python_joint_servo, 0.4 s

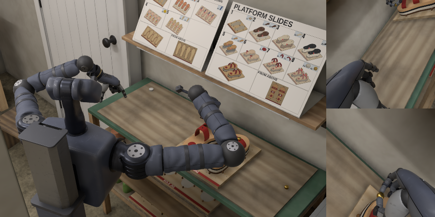R joints 97 69 -84 114 63 -81 60, 546 -332 901, 5 -2 -100, 97 -24 5, 4, tips 18 33 106, 18 59 108, 7 45 64, -10 41 58, -22 41 52. L joints 85 48 -64 114 86 -76 16, 492 111 921, 0 0 -100, -64 77 0, 72, tips 15 12 123, 15 -105 123, 6 -43 74, -10 -41 66, -22 -39 60. Torso joints 510. Base. Camera -837 -717 1991, 74 32 -59, 39 -92 -1
right.servo_j([1.698, 1.197, -1.466, 1.994, 1.098, -1.405, 1.049])
right.gripper.move(0.004)
right.move_thumb(0.018, 0.033, 0.106)
right.move_index(0.018, 0.059, 0.108)
right.move_middle(0.007, 0.045, 0.064)
right.move_ring(-0.010, 0.041, 0.058)
right.move_little(-0.022, 0.041, 0.052)
left.servo_j([1.479, 0.831, -1.110, 1.992, 1.500, -1.332, 0.280])
left.gripper.move(0.072)
left.move_thumb(0.015, 0.012, 0.123)
left.move_index(0.015, -0.105, 0.123)
left.move_middle(0.006, -0.043, 0.074)
left.move_ring(-0.010, -0.041, 0.066)
left.move_little(-0.022, -0.039, 0.060)
torso.move(0.510)
base.move(0.000, 0.000, 0.000)

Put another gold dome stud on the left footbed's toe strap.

right.servo_j([1.720, 1.373, -1.386, 1.984, 1.415, -1.289, 0.520])
right.gripper.move(0.000)
right.move_thumb(0.018, 0.036, 0.105)
right.move_index(0.020, 0.055, 0.106)
right.move_little(-0.021, 0.041, 0.052)
left.servo_j([1.479, 0.831, -1.111, 1.991, 1.499, -1.332, 0.280])
left.move_thumb(0.015, 0.013, 0.123)
left.move_middle(0.006, -0.044, 0.074)
left.move_little(-0.021, -0.039, 0.060)
